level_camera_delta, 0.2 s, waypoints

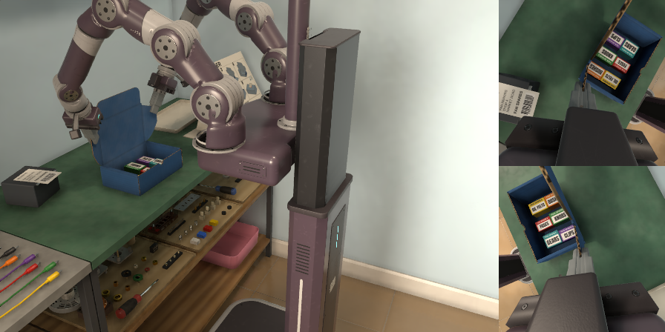R -338 551 1565, -35 86 -37, -74 -1 67, 2. L -470 549 1303, 2 86 50, 99 3 -10, 2. Base. Camera 731, 0 44 90, 100 0 0

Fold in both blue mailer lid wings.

R506501493499520499498 L508502499501482501498 B500500500
